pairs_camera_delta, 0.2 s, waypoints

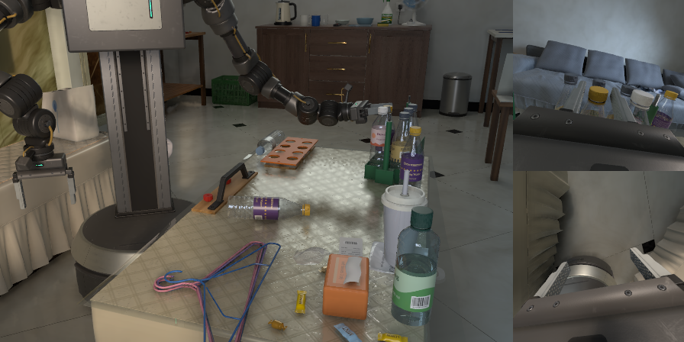R -536 78 1232, 1 94 34, -97 9 -22, 110. L 451 -216 1640, 91 -4 -42, -39 34 -86, 46. Base. Camera 584, -1 -94 -34

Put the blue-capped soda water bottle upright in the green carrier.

R: position x=+0 y=+0 z=+0 | L: position x=-15 y=-15 z=-3 rotation rx=-0.2 ry=-0.2 rz=-0.3 | base forward=+0 left=+0 turn_left=+0.0
